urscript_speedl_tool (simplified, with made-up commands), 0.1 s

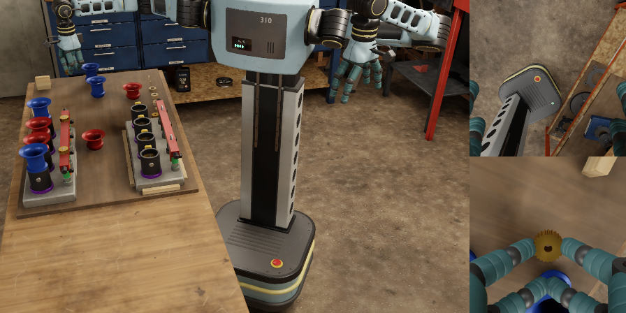R -587 764 1778, 0 100 0, -62 0 78, 17, tips 18 -16 130, 19 17 130, -19 4 126, -19 -6 127. L 311 569 1206, 0 100 0, -77 0 -63, 112, tips 19 66 131, 19 -66 131, -19 -66 131, -19 66 131. Base. Camera 1702, 0 54 84, 100 -1 0

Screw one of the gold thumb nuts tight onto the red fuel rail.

right: speedl(in_tool([0.026, -0.222, -0.081, 0.02, -0.02, -0.81]), a=5)
right: rq_move(250)
right: set_thumb([0.000, 0.000, 0.000])
right: set_index([0.000, 0.000, 0.000])
right: set_middle([0.000, 0.000, 0.000])
right: set_ring([0.000, 0.000, 0.000])
left: speedl(in_tool([0.000, 0.000, 0.000, 0.00, 0.00, 0.00]), a=5)
left: rq_move(0)
left: set_thumb([0.000, 0.000, 0.000])
left: set_index([0.000, 0.000, 0.000])
left: set_middle([0.000, 0.000, 0.000])
left: set_ring([0.000, 0.000, 0.000])
set_base([0.000, 0.000, 0.00])
